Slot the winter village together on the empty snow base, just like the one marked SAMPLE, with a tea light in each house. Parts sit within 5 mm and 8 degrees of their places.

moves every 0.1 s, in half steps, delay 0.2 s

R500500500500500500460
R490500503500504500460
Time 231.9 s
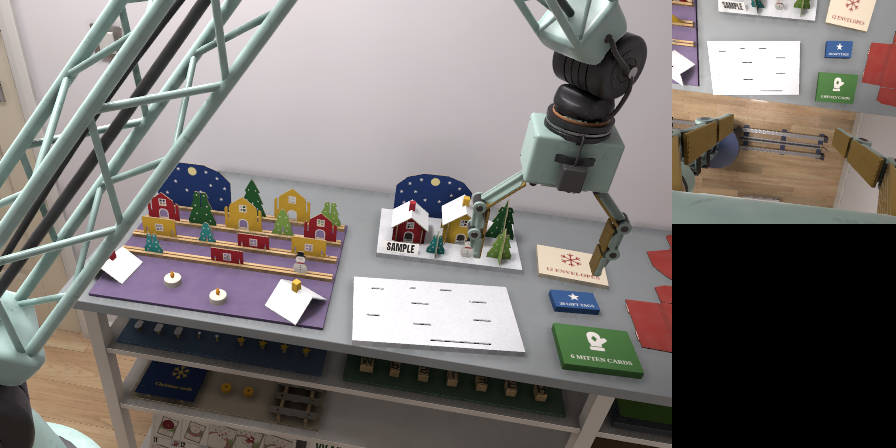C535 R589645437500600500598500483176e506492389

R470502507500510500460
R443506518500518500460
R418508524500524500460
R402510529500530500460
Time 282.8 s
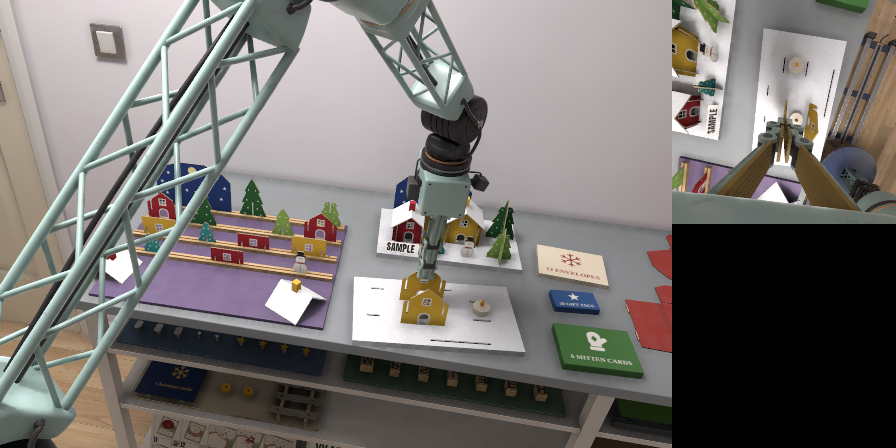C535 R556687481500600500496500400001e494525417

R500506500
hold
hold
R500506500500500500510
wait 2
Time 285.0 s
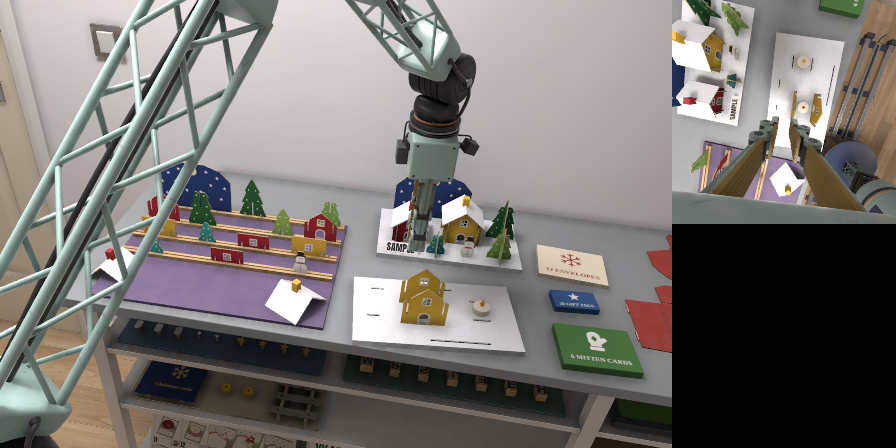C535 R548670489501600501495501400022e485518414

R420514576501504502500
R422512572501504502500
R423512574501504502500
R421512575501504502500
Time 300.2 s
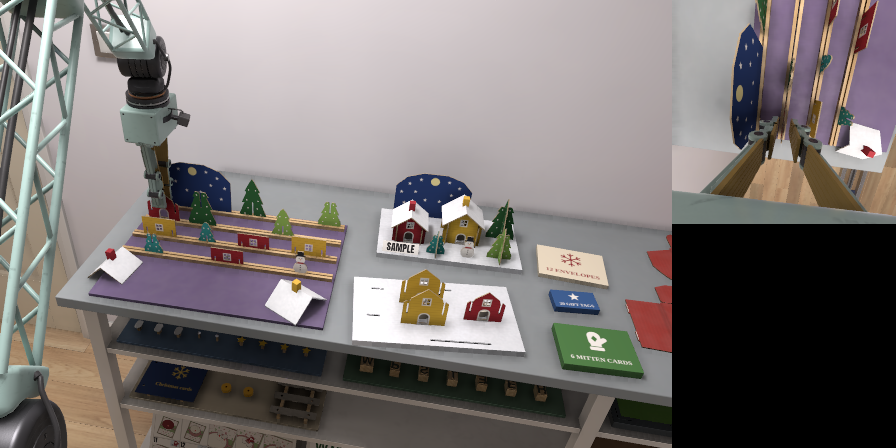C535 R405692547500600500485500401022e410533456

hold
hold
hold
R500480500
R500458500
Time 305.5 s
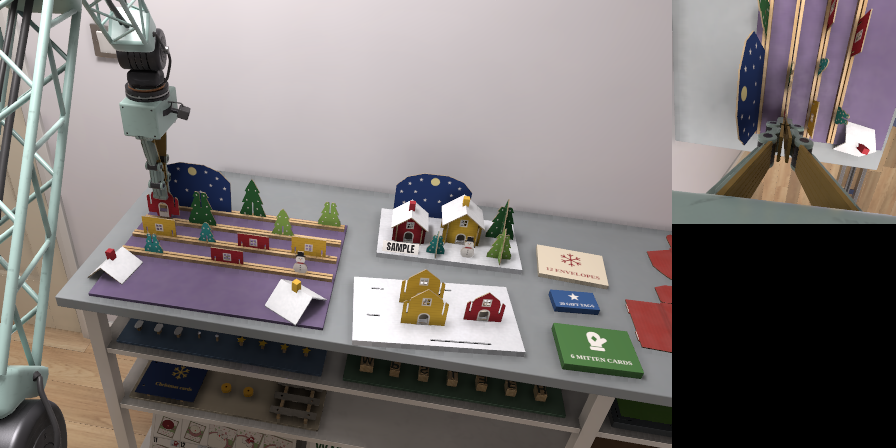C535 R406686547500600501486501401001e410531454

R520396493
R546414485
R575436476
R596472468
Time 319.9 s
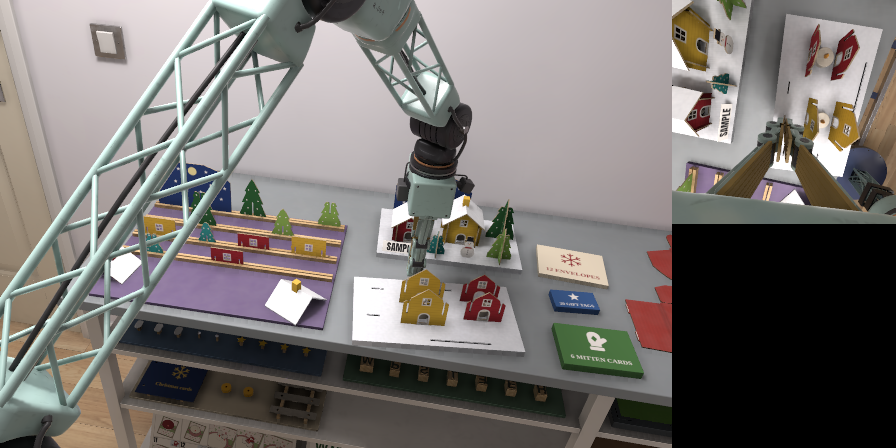C535 R553696494500600500496500400002e495533427

hold
hold
R500504500500500500510
hold
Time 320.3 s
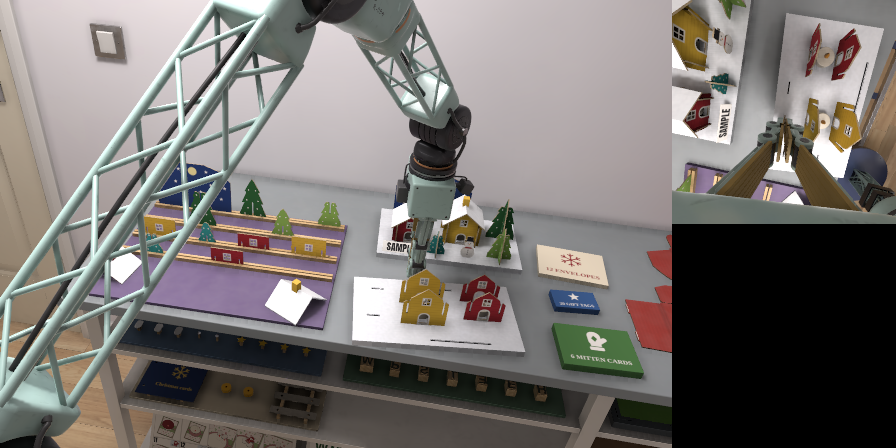C535 R553696494500600500496500400002e495534427

hold
R500502500500500500504
hold
hold
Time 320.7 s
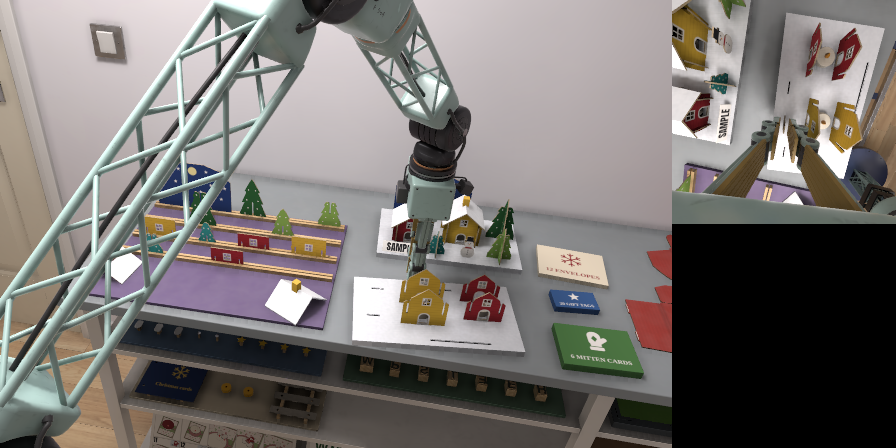C535 R553697494500600500496500400016e495534427

hold
hold
hold
R500480500500500500512
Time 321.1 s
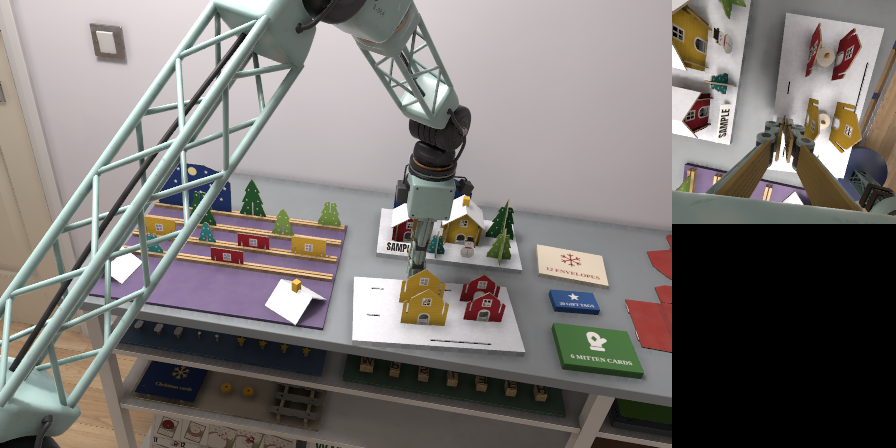C535 R553696494500600500496500400005e495534427

R497458502
R483432508
R464426515500502500512
R432444526
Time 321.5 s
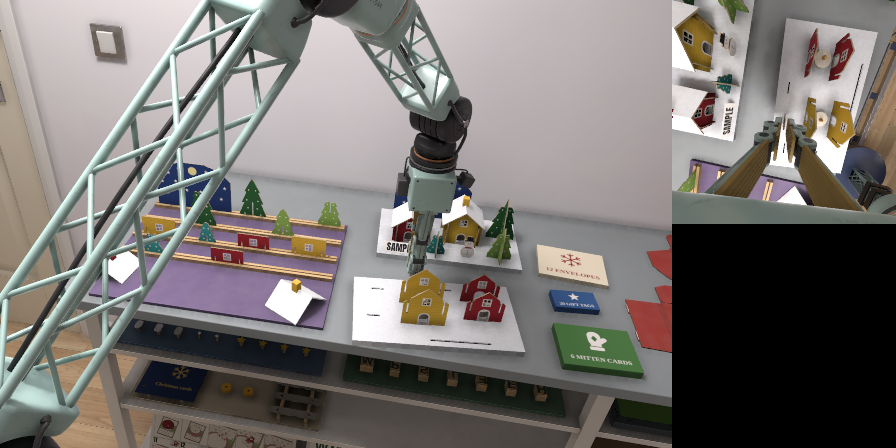C535 R553690494500600500496500400016e493532426

R409470536498502501500
R397490543498502501500
R393492541498502501500
R394494542498502501500
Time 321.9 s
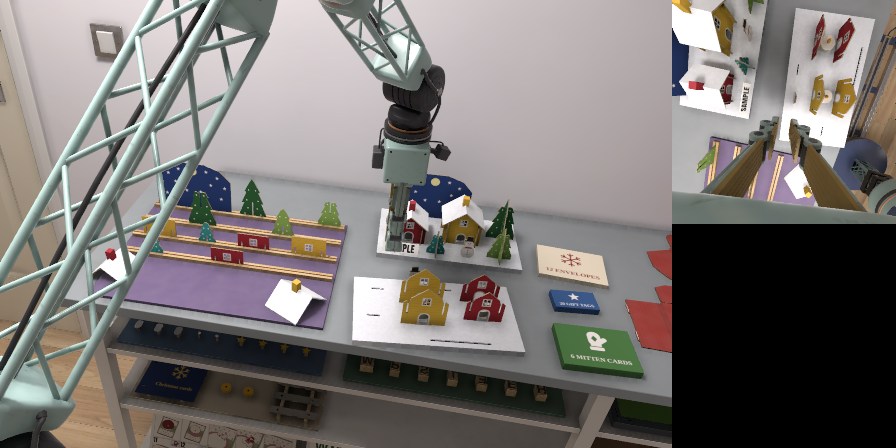C535 R537680500501600500495500400022e483524424

R394494542500502503500
R394492542500504503500
R394492542
R394496543501502504500
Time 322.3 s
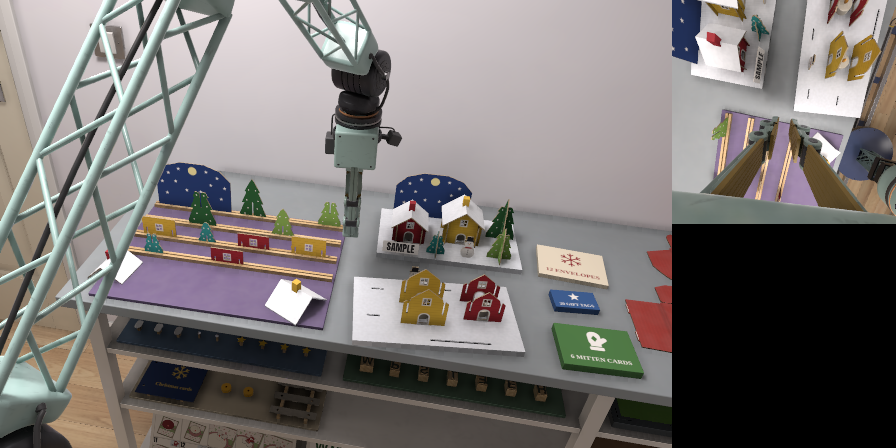C535 R515679509501600500493500400022e470521429

R396496541502502503500
R396494541
R394492543500502503500
R397492543500504503500
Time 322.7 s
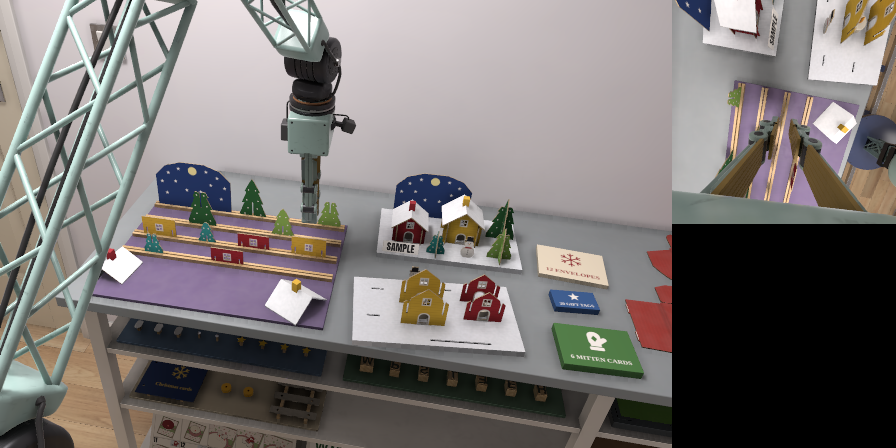C535 R493678518502600500491500400022e457519433

R397494543
R396494541501502504500
R394494542501502504500
R394494543502502503500
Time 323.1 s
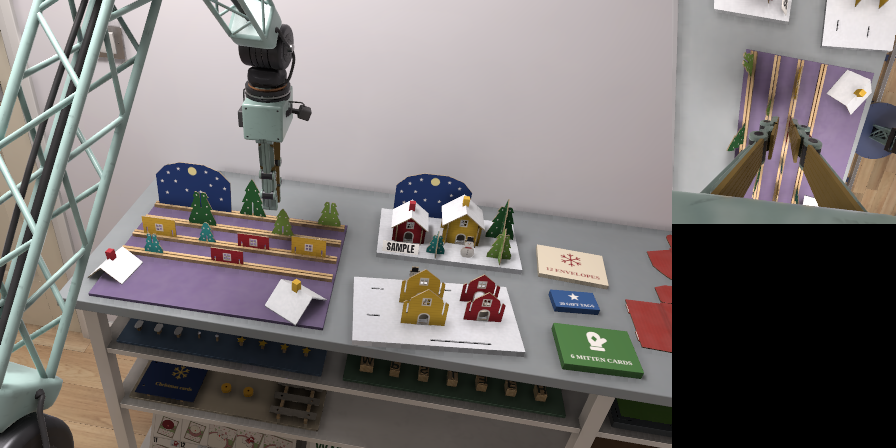C535 R470676527502600499489499401022e445519437

R396494541502502503500
R396494541
R399494542500502503500
R411500538
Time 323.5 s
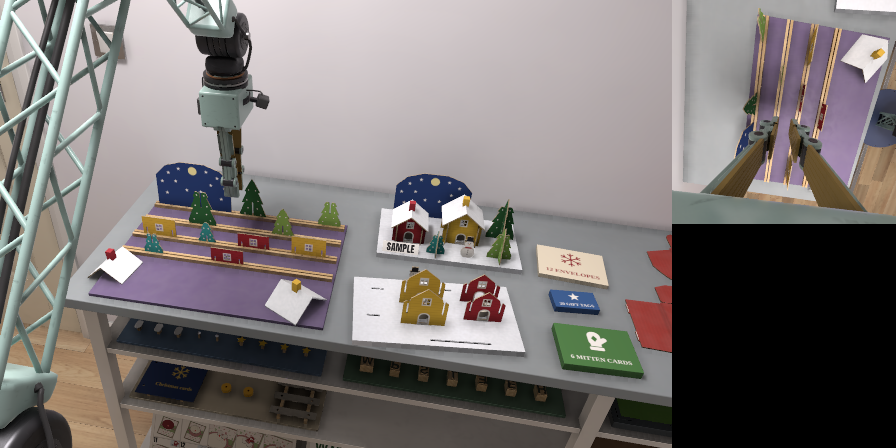C535 R448674536501600500487500401022e434520441

R427508530502502503500
R458518517502502503500
R483522508
R498518501
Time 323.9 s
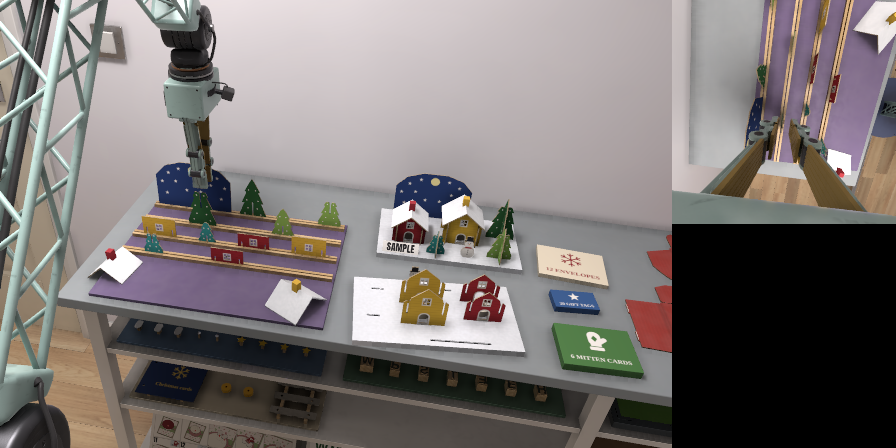C535 R430675543502600499485499401022e423523446

hold
hold
hold
hold
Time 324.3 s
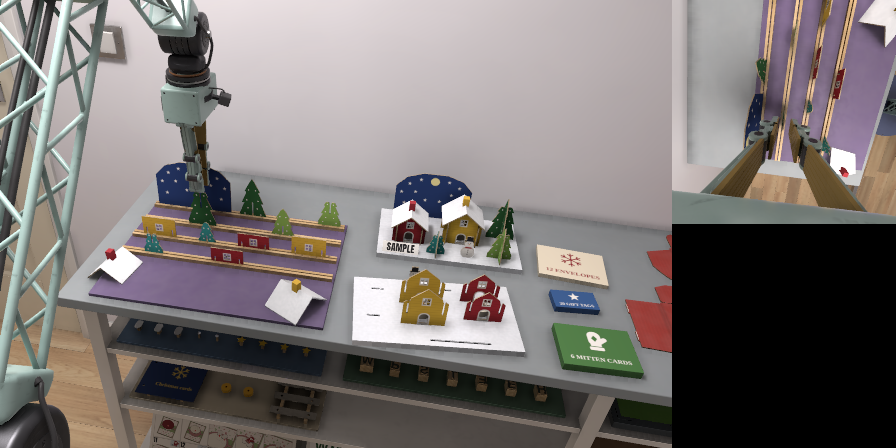C535 R429678543501600500485500401022e423525448

hold
hold
R500512500
R498526501
R498538501
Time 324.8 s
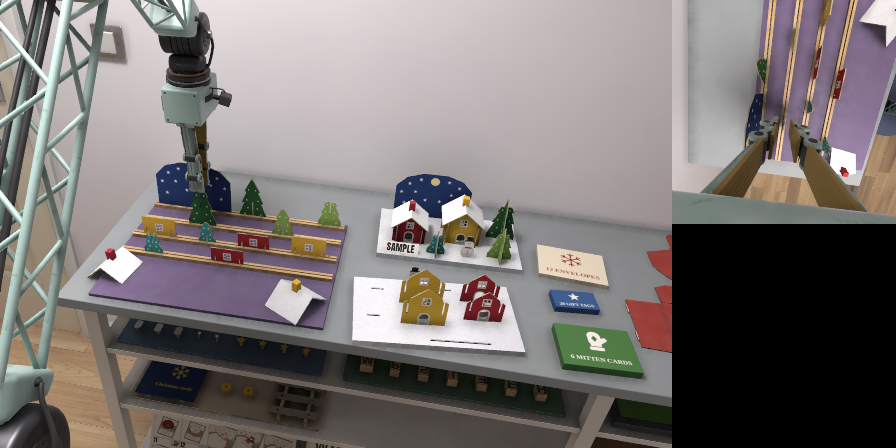C535 R430678543500600500485500401022e423524447

R499538498
R500530500
R500522500
R500510500
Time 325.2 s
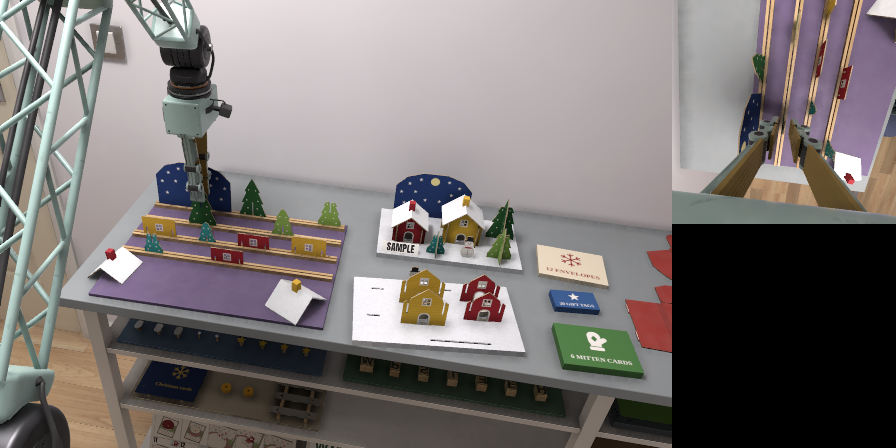C535 R429685543500600500485500401022e423527450

hold
hold
R500500500500500500478
hold
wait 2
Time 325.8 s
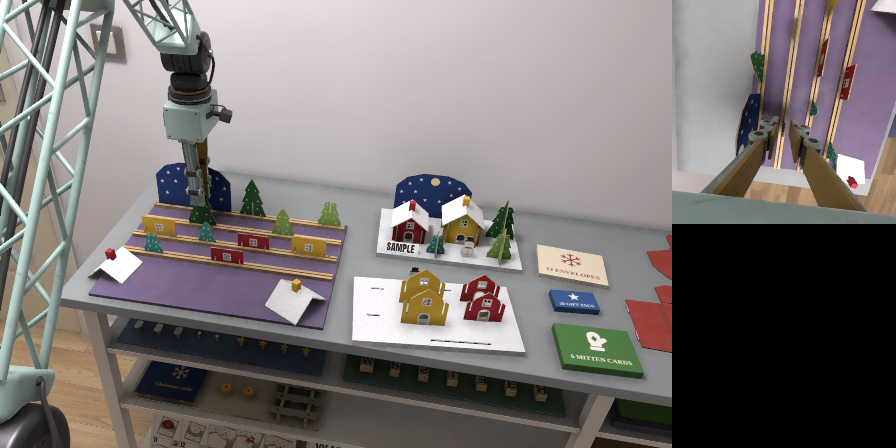C535 R429687543500600500485500401022e423529452

hold
hold
hold
hold
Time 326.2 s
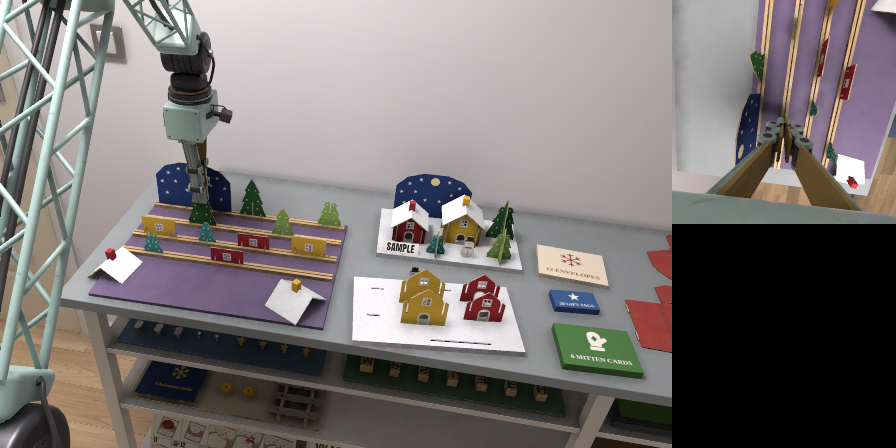C535 R429687543500600500485500401002e423529452

R502480499
R506460495
R527444479
R552448463498498501500
R574460449
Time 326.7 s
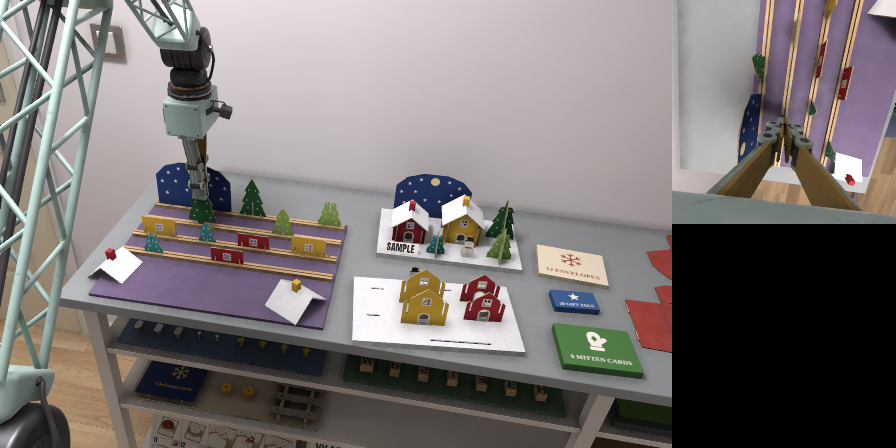C535 R430683543501600500485500401001e423527449

R585478440498498501500
R590490437497498500500
R592490433
R590490434498496497500
